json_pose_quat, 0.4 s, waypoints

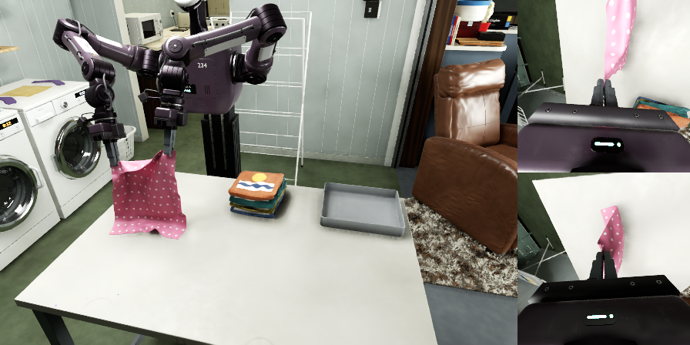R 573 -116 1018, 36 25 -90, -93 0 -37, 3. L 567 72 1075, 38 -5 -92, -93 0 -38, 2. Base. Camera 1370 522 1513, -84 -19 -51, -21 98 -1
{"right": {"position": [0.573, -0.116, 1.018], "rotation": [0.220, -0.705, 0.672, -0.047], "gripper": 0.003}, "left": {"position": [0.567, 0.072, 1.075], "rotation": [0.117, -0.691, 0.697, -0.155], "gripper": 0.002}, "base": [0.000, 0.000, 0.000]}

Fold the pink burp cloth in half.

{"right": {"position": [0.529, -0.115, 0.979], "rotation": [0.216, -0.706, 0.673, -0.047], "gripper": 0.004}, "left": {"position": [0.518, 0.072, 1.036], "rotation": [0.116, -0.691, 0.697, -0.154], "gripper": 0.004}}
